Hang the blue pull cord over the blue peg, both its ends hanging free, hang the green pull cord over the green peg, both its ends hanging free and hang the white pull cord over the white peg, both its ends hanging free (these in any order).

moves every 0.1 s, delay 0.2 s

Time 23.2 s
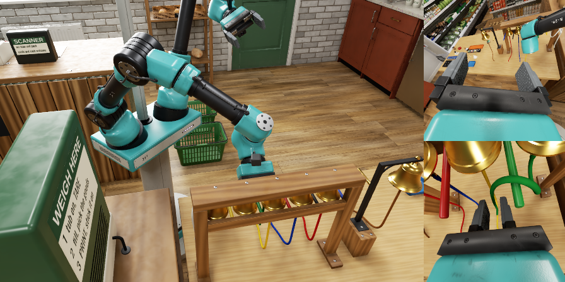C536 R532655383514559420401500483023 L531572495547519414419548467094

hold
hold
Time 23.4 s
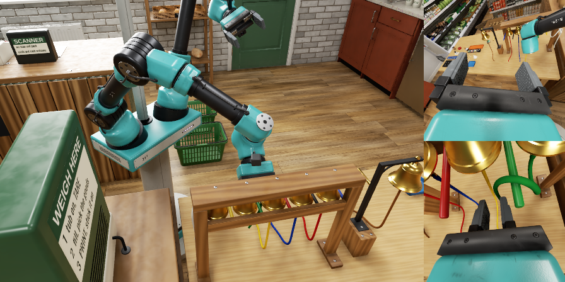C536 R532655383514559420401500483023 L531572495547519414419548467094

hold
hold
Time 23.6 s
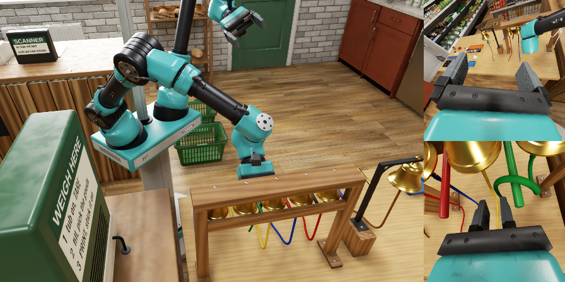C536 R532655383514559420401500483023 L531572495547519414419548467094

hold
hold
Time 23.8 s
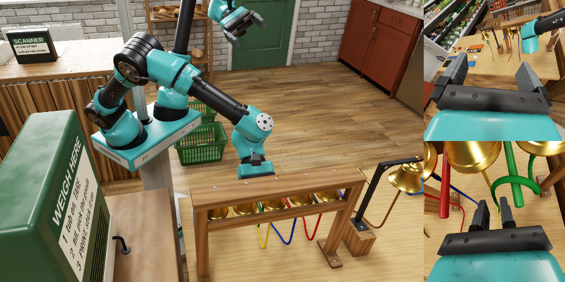C536 R532655383514559420401500483023 L531572495547519414419548467094

hold
hold
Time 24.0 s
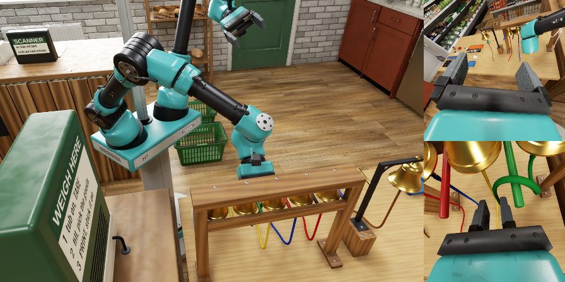C536 R532655383514559420401500483023 L531572495547519414419548467094

hold
hold
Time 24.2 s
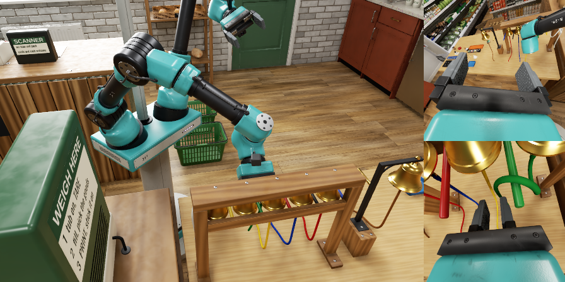C536 R532655383514559420401500483023 L531572495547519414419548467094

hold
R498500510500500500503
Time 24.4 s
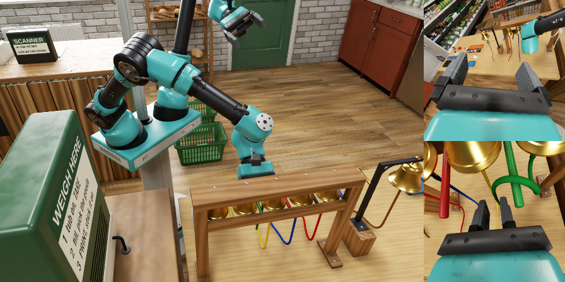C536 R532655383514559420401500483023 L531572495547519414419548467094

R497501520501499500506
R500506526
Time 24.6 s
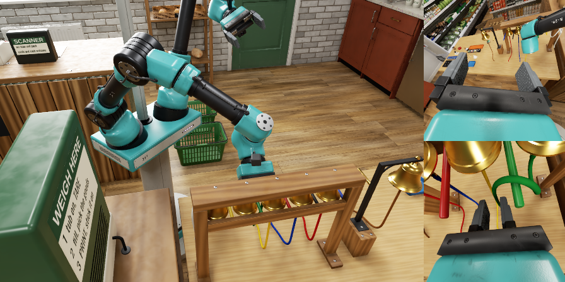C536 R532655383514559420401500483023 L531572495547519414419548467094

R506514527501499501500
R516526520502500502500
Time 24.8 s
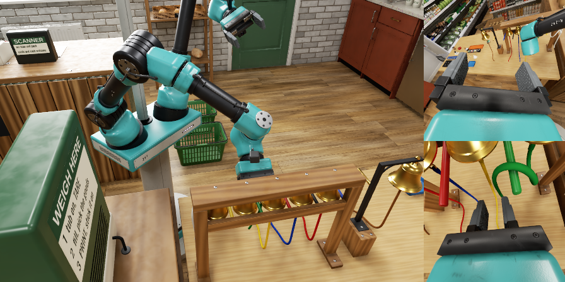C536 R531655387514559421402500483029 L531572495547519414419548467094

R524536511502500501500
R529542506
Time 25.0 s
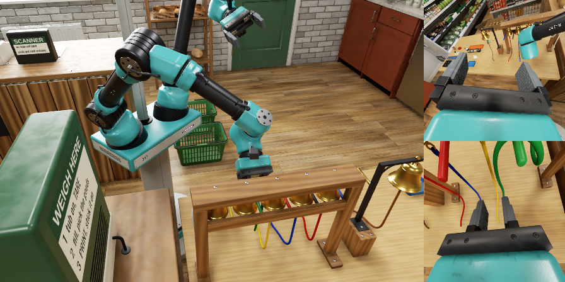C536 R532658393515560421402500482029 L531572495547520414419548467094

R529541503
R524538494
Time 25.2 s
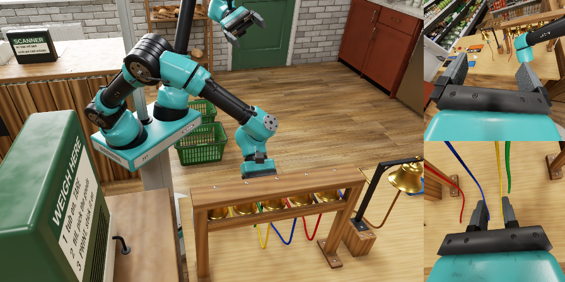C536 R537666396514561422402499482029 L531572495547520414419548467094

R516531485501501499497
R510525482
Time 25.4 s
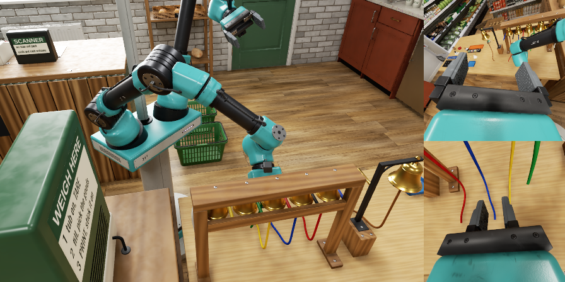C536 R544675396514562422402499482029 L531572495547520414419548467094

R505520484
R502515488500500500497
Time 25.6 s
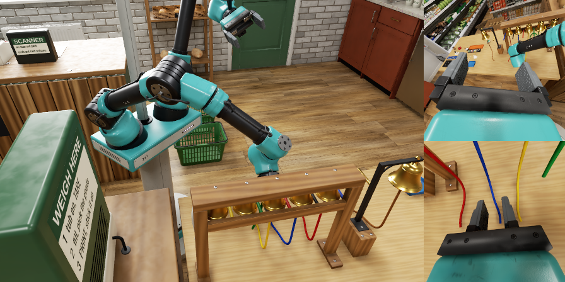C536 R548682393513562423402500483026 L531572495547520414419548467094

R501513494
R500509498
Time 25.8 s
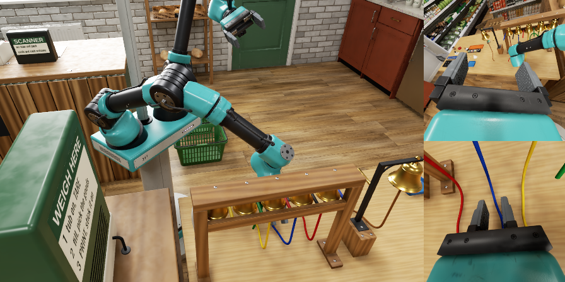C536 R549687390513562423401500483026 L531572495547519414419548467094

R500505499
hold
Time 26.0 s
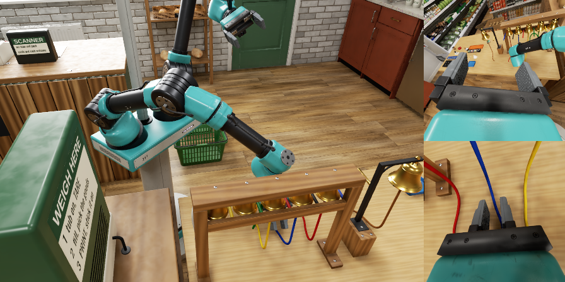C536 R549690388513562423401500483023 L531572495547519414419548467094

R500501500
hold
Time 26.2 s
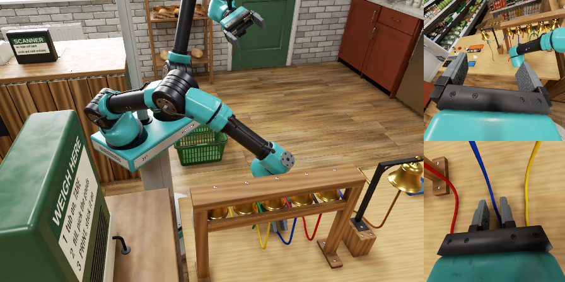C536 R549691388513562423401500483023 L531572495547519414419548467094

hold
hold
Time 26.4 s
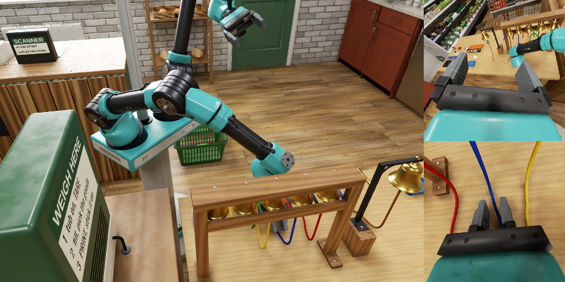C536 R549691388513562423401500483023 L531572495547519414419548467094

hold
hold
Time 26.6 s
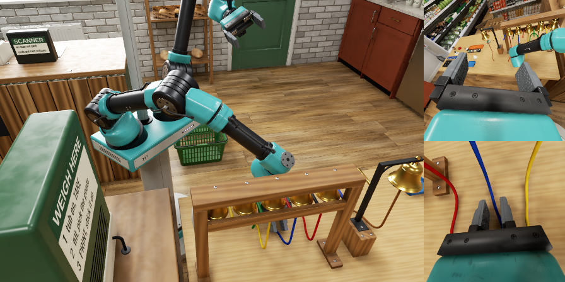C536 R549691388513562423401500483023 L531572495547519414419548467094

hold
R500500500500500500489
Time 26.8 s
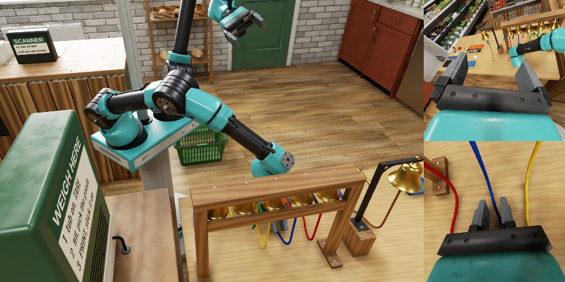C536 R549691388513562423401500483023 L531572495547519414419548467094

hold
hold
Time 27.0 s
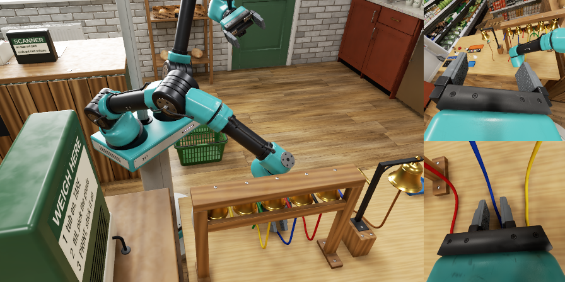C536 R549691388513562423401500483023 L531572495547519414419548467094

hold
R500500500500500500487
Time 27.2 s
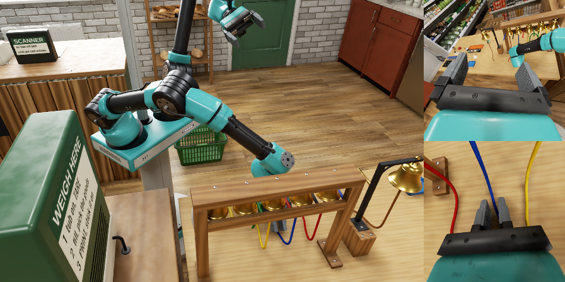C536 R549691388513562423401500483013 L531572495547519414419548467094

hold
hold
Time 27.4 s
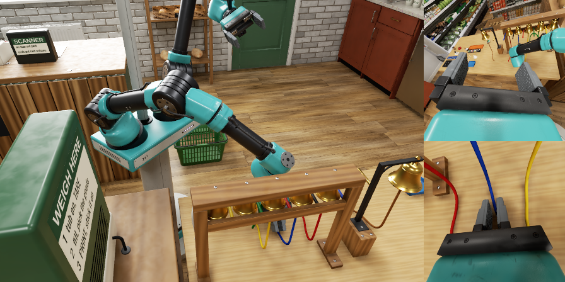C536 R549691388513562423401500483012 L531572495547519414419548467094

hold
hold
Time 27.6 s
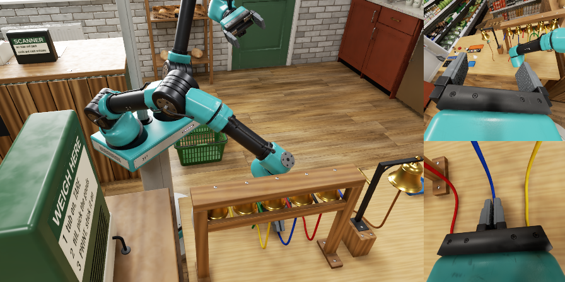C536 R549691388513562423401500483004 L531572495547519414419548467094

R501493504
R503486508
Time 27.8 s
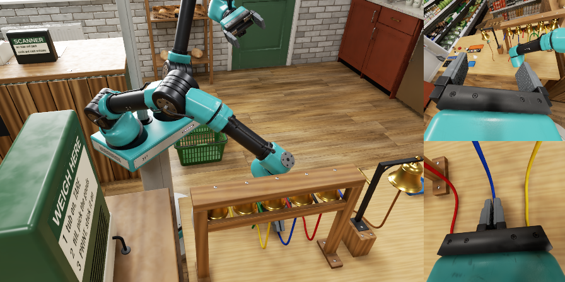C536 R549691388513562423401500483004 L531572495547519414419548467094

R510480513500499500500
R516477517
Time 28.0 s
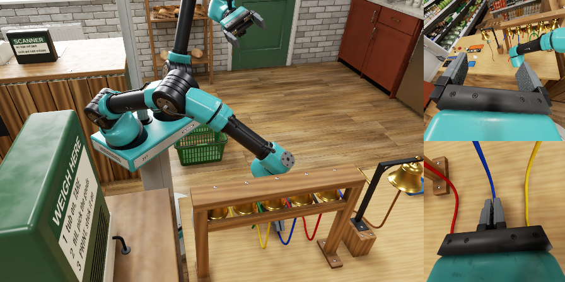C536 R549690389513562423401500483004 L531572495547520414419548467094

R523473521
R527471521499500500500
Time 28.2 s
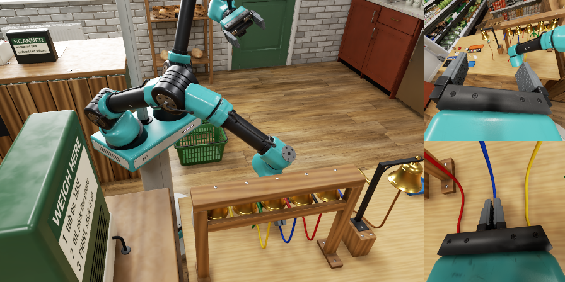C536 R551686391514562423402500482004 L531572495547520414419548467094

R525465515
R519457508499499500500
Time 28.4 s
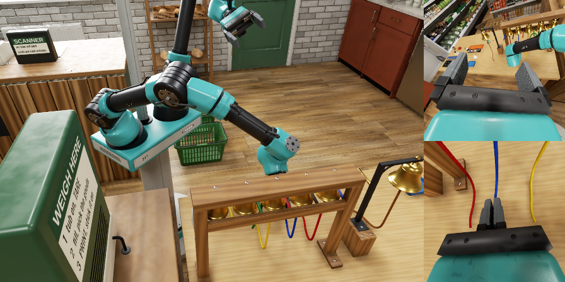C536 R556680396514562423402500482004 L531572495547520414419548467094

R513453502499499500500
R510453500
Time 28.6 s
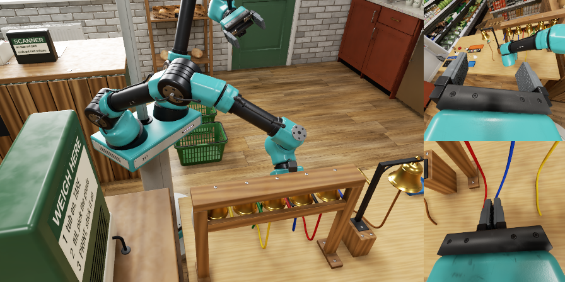C536 R562672399514561422402500482004 L531572495547520414419548467094

R507453497499500499500
R504454495498500499500
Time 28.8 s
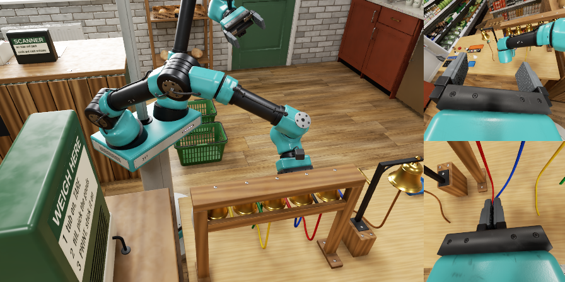C536 R565662400514561422402499481004 L531572495547520414419548467094

R502460495
R501465495
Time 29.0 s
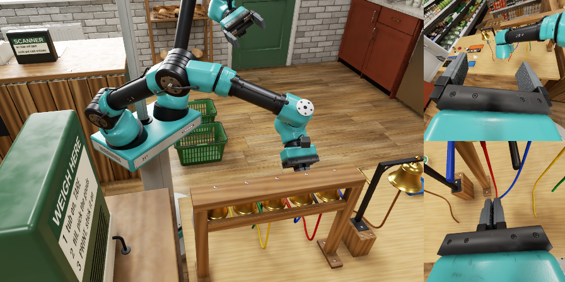C536 R567651399515560421402500481004 L531572495547519414419548467094

R501474495
R501481497499499500500
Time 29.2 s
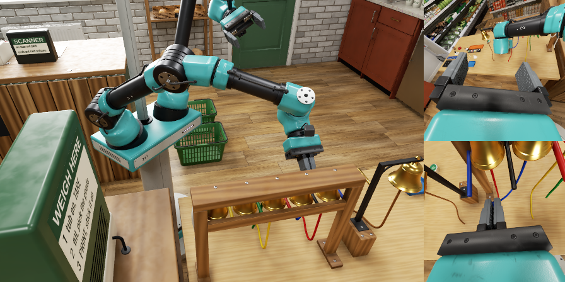C536 R567642398515559421402500481004 L531572495547519414419548467094

R500490498
hold
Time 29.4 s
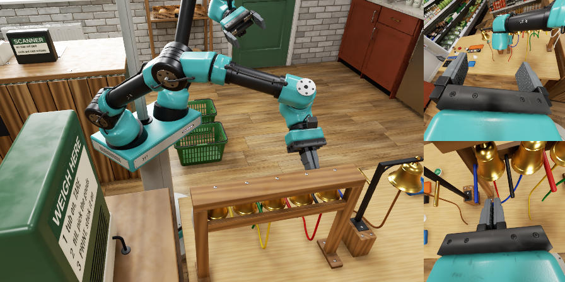C536 R568636397515559421402500481004 L531572495547519414419548467094

R500500500
hold
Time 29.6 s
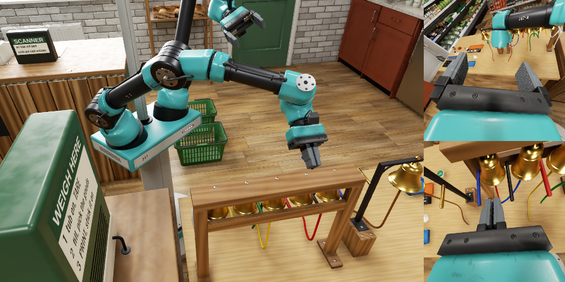C536 R568633397516558420402500480004 L531572495547519414419548467094

hold
hold
